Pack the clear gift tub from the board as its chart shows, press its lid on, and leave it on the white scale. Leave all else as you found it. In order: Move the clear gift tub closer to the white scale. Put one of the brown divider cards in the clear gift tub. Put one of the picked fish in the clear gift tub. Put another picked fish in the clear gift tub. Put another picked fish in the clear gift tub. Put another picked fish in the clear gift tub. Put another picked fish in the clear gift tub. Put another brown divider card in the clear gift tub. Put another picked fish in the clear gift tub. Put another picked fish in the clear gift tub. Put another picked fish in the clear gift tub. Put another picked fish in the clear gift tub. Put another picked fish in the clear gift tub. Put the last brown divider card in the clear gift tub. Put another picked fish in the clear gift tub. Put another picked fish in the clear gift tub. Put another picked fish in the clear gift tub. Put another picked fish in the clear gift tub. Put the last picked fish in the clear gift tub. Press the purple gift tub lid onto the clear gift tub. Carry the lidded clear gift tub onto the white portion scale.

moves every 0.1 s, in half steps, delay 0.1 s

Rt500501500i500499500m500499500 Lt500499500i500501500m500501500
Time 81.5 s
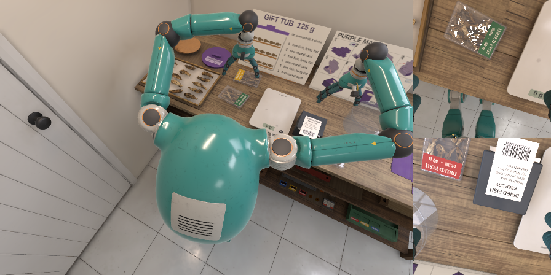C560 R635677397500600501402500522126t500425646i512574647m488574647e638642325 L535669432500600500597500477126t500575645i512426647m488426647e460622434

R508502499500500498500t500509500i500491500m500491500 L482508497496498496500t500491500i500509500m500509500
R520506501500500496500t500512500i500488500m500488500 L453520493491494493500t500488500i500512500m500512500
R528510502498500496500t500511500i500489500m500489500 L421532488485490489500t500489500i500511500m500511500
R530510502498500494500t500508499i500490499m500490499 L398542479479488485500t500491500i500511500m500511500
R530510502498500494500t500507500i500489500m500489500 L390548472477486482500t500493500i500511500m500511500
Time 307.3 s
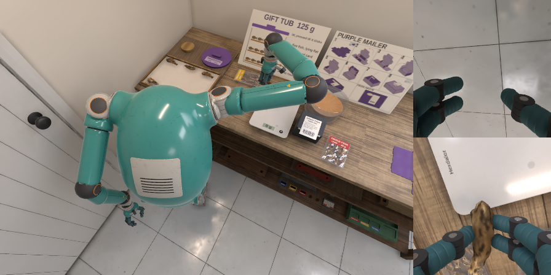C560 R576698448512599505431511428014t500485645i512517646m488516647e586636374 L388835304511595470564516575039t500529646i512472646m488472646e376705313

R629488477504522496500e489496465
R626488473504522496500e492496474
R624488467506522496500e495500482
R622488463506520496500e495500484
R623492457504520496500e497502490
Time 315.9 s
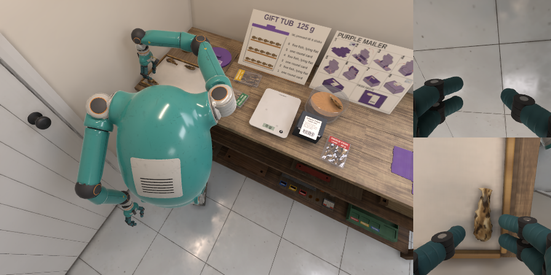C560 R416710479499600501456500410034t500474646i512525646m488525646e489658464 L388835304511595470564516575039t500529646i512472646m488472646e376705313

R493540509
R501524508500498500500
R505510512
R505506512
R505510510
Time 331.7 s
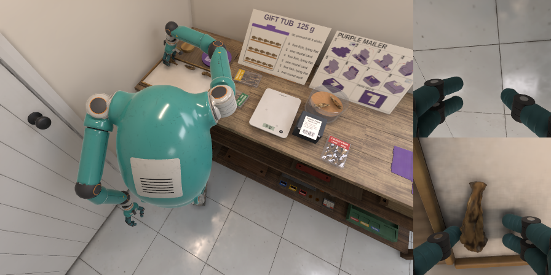C560 R437722521477596513450500413042t500469646i512529647m488529647e509668467 L388835304511595470564516575039t500529646i512472646m488472646e376705313

R502502502m500495500
Rt500506500i500495500m500495500
Rt500506500i500495500m500495500
Rt500506500i500495500m500495500
Rt500506500i500495500m500495500
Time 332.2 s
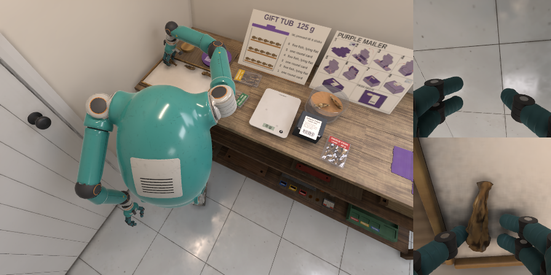C560 R437722521477597513450500413029t500478646i512526647m488522647e509667467 L388835304511595470564516575039t500529646i512472646m488472646e376705313

R502498502t500506500i500494500m500495500
R502474502t500506500m500495500
R506448498500502500500t500506500i500494500m500494500
R533438486500504500500t500506500i500494500m500494500
R566446471500506498500t500506500i500494500m500494500
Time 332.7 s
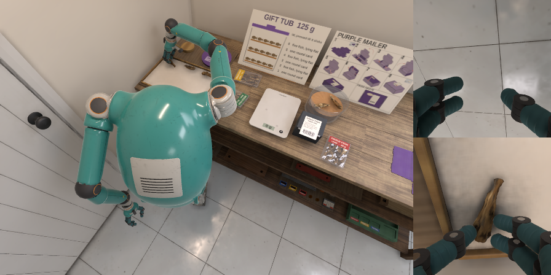C560 R438718522477597513450500413015t500485646i512520647m488516647e509665467 L388835304511595470564517575039t500529646i512472646m488472646e376705313

R597466459498510498500t500506500i500494500m500494500
R615482450498510498500t500505500i500494500m500494500
R623488447498510496500i500494500m500494500e624484465
R623488447496512496500i500494500
R623490447496512496500i500494500
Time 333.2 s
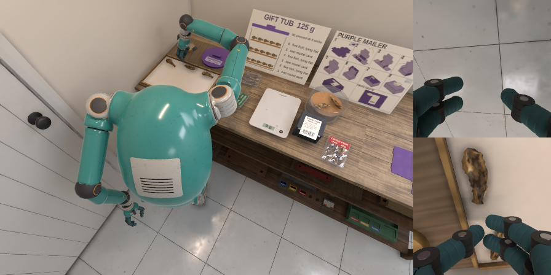C560 R463707511480597515443501418000t500494646i512511647m488507647e538659463 L388835304511595470564517575039t500529646i512472646m488472646e376705313

R623492447496512498500t500502499i500499499m500498499
R621490447498512498500t500504498i500498498m500496498
R621490447498512496500t500506497i500497498m500495498
R621488449498512496500t500509496i500494498m500492497
R621488449498512496500t500502499i500499500m500497499
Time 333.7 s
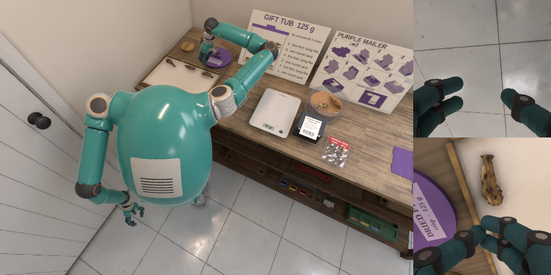C560 R496704497485598516434502425000t500496645i512507646m488505647e566656445 L388835304511595470564516575039t500529646i512472646m488472646e376705313

R621488447498510498500t500502499
R621490447498510498500t500501499
R619490449498512496500t500502499
R619488449498512496500
R619488447498512498500
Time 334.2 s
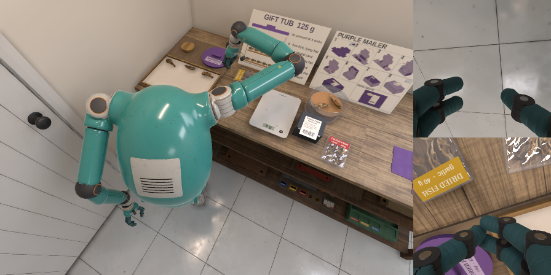C560 R530701483489598517426503433000t500496645i512506646m488504647e585649417 L388835304511595470564516575039t500529646i512472646m488472646e376705313

R621488447498512498500
R621490449500512496500e505466397
R621490449500512496500
R621488447500512498500
R623488447500512496500
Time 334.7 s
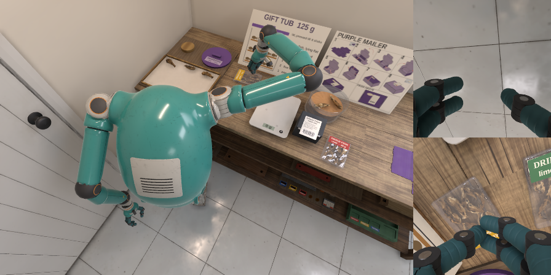C560 R562698469493598517419504441000t500496645i512506646m488504647e588639388 L388835304511595470564516575039t500529646i512472646m488472646e376706313

R621490449500512496500
R619490449500512496500e488490449
R621488447500512496500e491496459
R621488447500512498500e492498469
R621492447500512498500e494498478
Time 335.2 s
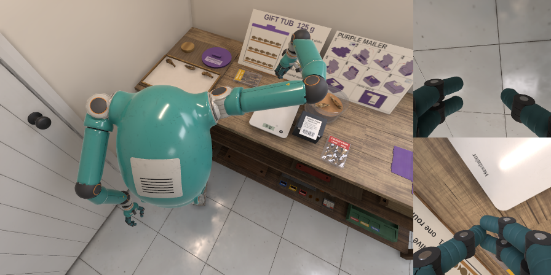C560 R592696457497598518414506449000t500496645i512506646m488504647e585635372 L388835304511595470564516575039t500529646i512472646m488472646e376705313

R619494449500512496500e497500488
R621496449502512496500e500502496
R621502447500512496500e505508508
R619502449500512496500e510512521
R611502454500510496500e510514529
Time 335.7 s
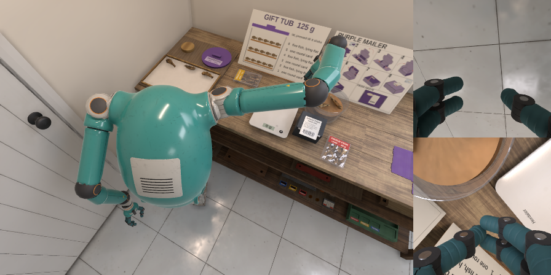C560 R628694442501598519409508460000t500496645i512506646m488504647e585636370 L388835304511595470564516575039t500529646i512472646m488472646e376705313

R586502464500508496500
R558502476500506496500
R529502488
hold
hold
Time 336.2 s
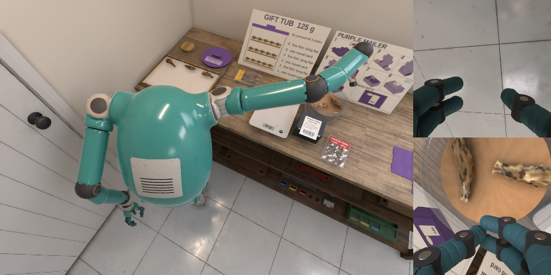C560 R648694433504598519406510466000t500496645i512506646m488504647e587639377 L388835304511595470564516575039t500529646i512472646m488472646e375706313

R500498500
R496500502
R471502512t500496500i500505500m500504500
R442504526500496502500t500484501i500514501m500515501
R413506538500494502500t500477501i500519501m500521500
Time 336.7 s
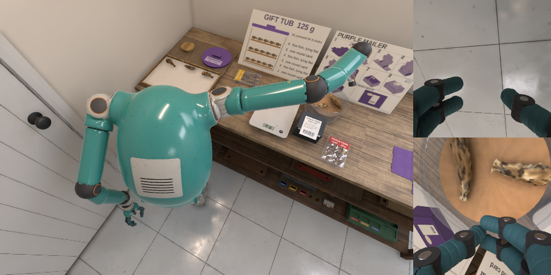C560 R646695434504598519406510466000t500495645i512507646m488504647e587638375 L388835304511595470564517575039t500529646i512472646m488472646e376705313

R391508546500492502500t500480500i500518500m500520500e490490469
R381508549500492502500i500511500e492494474
R381508551500492504500e495494488
R379508553500490504500t500498500e498494502
R379508553500490504500e501498512
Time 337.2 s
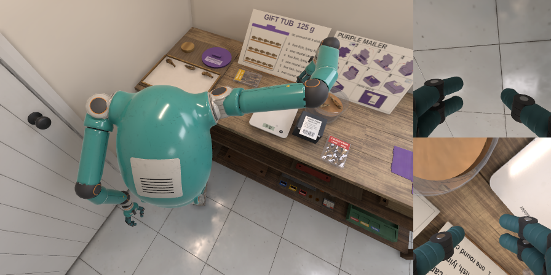C560 R618696446502598519409509460037t500472645i512526646m488526647e584635368 L388835304511595470564517575039t500529646i512472646m488472646e376705313

R381508551498492504500e505502520
R381510551498492504500e510506531
R381508551500490504500e511508539
R379508551500490504500e513514547
R379508551500492504500
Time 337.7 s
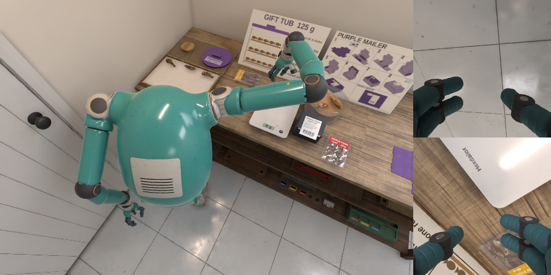C560 R585699460498598518412507452038t500472645i512527647m488527647e586635375 L388835304511595470564516575039t500529646i512472646m488472646e376706313

R381508551500492504500
R381510551500490504500
R381508551500490502500
R381508551500492502500
R381508551500492504500
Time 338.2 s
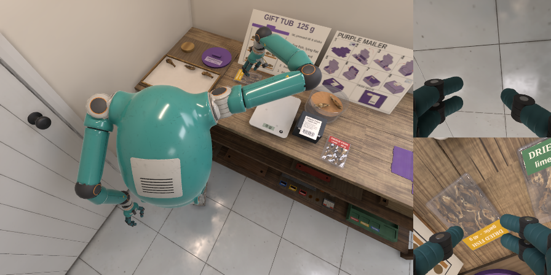C560 R552701473494598518416505445038t500472645i512527647m488527647e589642396 L388835304511595470564517575039t500529646i512472646m488472646e375706313

R381508551500492504500e476536614
R381508551500490502500e464530615
R381508551502490502500
R381510551502492502500
R381508551500492502500
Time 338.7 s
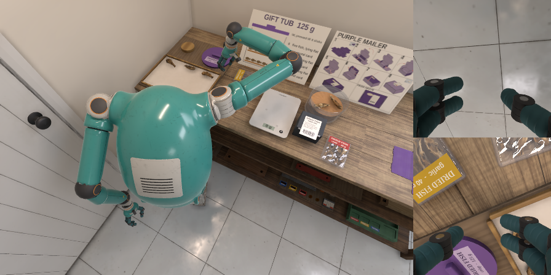C560 R520703486491598517421503439038t500472645i512527647m488527647e581651427 L388835304511595470564516575039t500529646i512472646m488472646e375706313

R381508551500492504500
R381508551502492504500
R381510551502490502500
R381508551502490502500e401506571
R381508551502492502500
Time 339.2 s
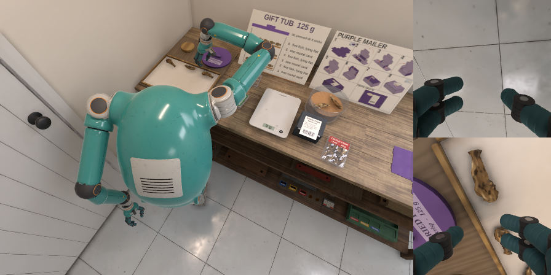C560 R490705498488598516425502433038t500472645i512527647m488527647e558658452 L388835304511595470564517575039t500529646i512472646m488472646e375706313

R381508551502492504500
R381510551502492504500
R385508548502492504500
R391506546502492502500
R416506536504494502500
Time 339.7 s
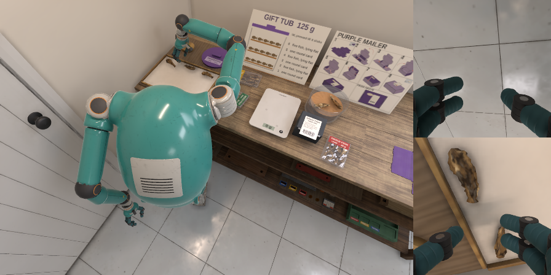C560 R455708513484598515432500427038t500472645i512527647m488527647e527660466 L388835304511595470564516575039t500529646i512472646m488472646e375706313

R444504526504496502500
R473502514
hold
hold
hold
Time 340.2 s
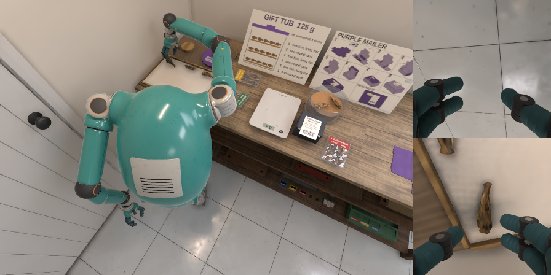C560 R441709518483597516434501425038t500472645i512527647m488527647e512660467 L388835304511595470564516575039t500529646i512472646m488472646e376706313

hold
R489514509494500494500
R479530516489500491500
R477538514489502491500
R487538509493502492500
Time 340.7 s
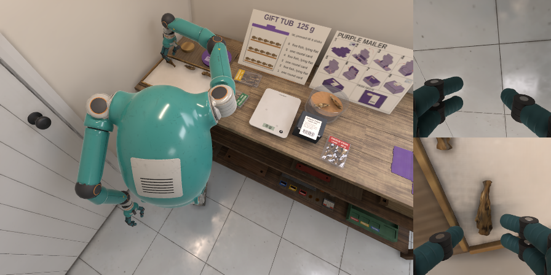C560 R439712520486598512434500425038t500472645i512527647m488527647e506661467 L388835304511595470564517575039t500529646i512472646m488472646e376705313

R492532505496500494500
R498528502
R500526500
R500524500
R500514500
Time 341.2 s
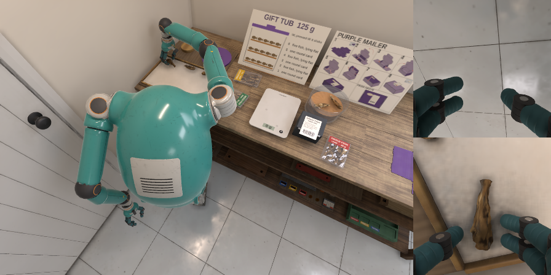C560 R437721521490599508433500425038t500472645i512527647m488527647e498665466 L388835304511595470564516575039t500529646i512472646m488472646e376705313

hold
R500502500
hold
Rt500504500i500496500m500496500
Rt500505500m500495500
Rt500505500i500495500m500495500
Rt500505500i500495500m500495500
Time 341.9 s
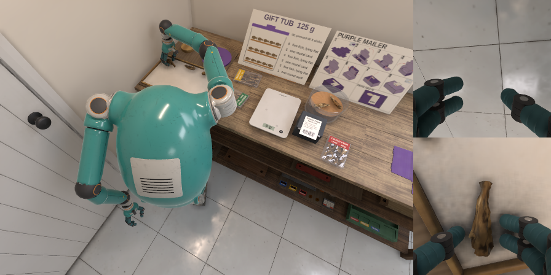C560 R437722521490599508433499425036t500473645i512526646m488526647e498666466 L388835304511595470564516575039t500529646i512472646m488472646e376705313

Rt500505500i500495500m500495500
Rt500505500i500495500m500495500
Rt500505500i500495500m500495500
Rt500505500i500495500m500495500
Rt500505500i500495500m500498500
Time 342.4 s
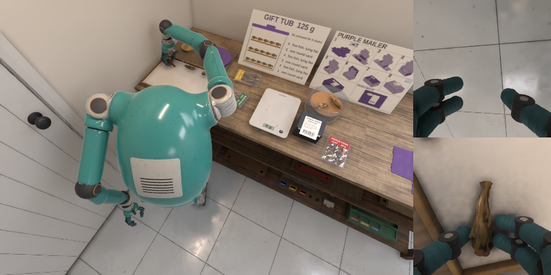C560 R437722521490599508433499425022t500481645i512522647m488518647e498666466 L388835304511595470564516575039t500529646i512472646m488472646e376705313

Rt500499500i500495500m500500499
Ri500494500
Ri500494500
hold
Ri500494500
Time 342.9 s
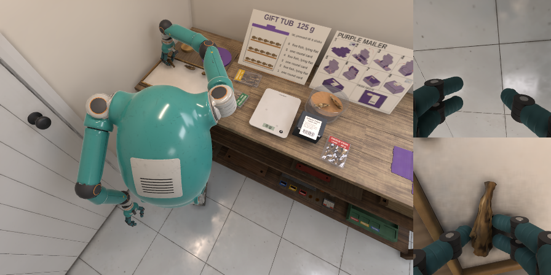C560 R437722521490599508433499425019t500481646i512518647m488518646e498666466 L388835304511595470564516575039t500529646i512472646m488472646e376705313

Ri500493500m500501501
hold
Ri500495499
Rt500504499i500496498m500498499
Rt500508497i500493497m500495498
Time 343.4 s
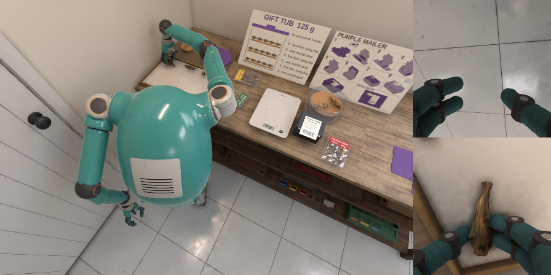C560 R437722521490599508434499425019t500481646i512515648m488519647e498666466 L388835304511595470564516575039t500529646i512472646m488472646e376705313

Rt500510496i500492496m500493497
R502498502t500509497i500492497m500494498
R502474502i500491497
R506448500t500506498i500493498m500496499
R531438486502502500500t500505498i500494498m500497499
